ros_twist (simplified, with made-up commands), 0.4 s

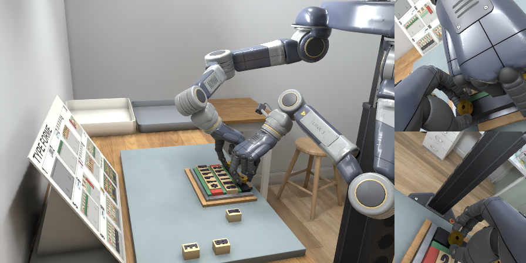R 398 -48 65, -7 0 -100, -100 3 7, 17, tips 14 30 124, 24 64 125, 6 61 126, -10 43 56, -22 42 51. L 398 53 65, 7 0 -100, -98 -17 -7, 16, tips 15 -29 124, 25 -60 126, 6 -60 125, -10 -43 56, -22 -42 51. Base. Camera 756 858 518, -25 -90 -35, -97 26 3

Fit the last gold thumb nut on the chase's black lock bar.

right_twist: {linear: {x: 0.002, y: -0.002, z: -0.002}, angular: {x: 0.00, y: -0.01, z: -1.66}}
right_gripper: {position: 0.002}
right_thumb: {thumb_x: 0.004, thumb_y: 0.010, thumb_z: -0.005}
right_index: {index_x: 0.000, index_y: -0.004, index_z: 0.000}
right_middle: {middle_x: 0.001, middle_y: -0.007, middle_z: -0.004}
right_ring: {ring_x: 0.000, ring_y: 0.000, ring_z: 0.000}
right_little: {little_x: 0.000, little_y: 0.000, little_z: 0.000}
left_twist: {linear: {x: 0.000, y: -0.001, z: -0.002}, angular: {x: -0.01, y: 0.00, z: -0.21}}
left_gripper: {position: 0.001}
left_thumb: {thumb_x: 0.000, thumb_y: 0.000, thumb_z: 0.000}
left_index: {index_x: 0.000, index_y: 0.000, index_z: 0.000}
left_middle: {middle_x: 0.000, middle_y: 0.000, middle_z: 0.000}
left_ring: {ring_x: 0.000, ring_y: 0.000, ring_z: 0.000}
left_little: {little_x: 0.000, little_y: 0.000, little_z: 0.000}
cmd_vel: {linear: {x: 0.000, y: 0.000}, angular: {z: 0.000}}
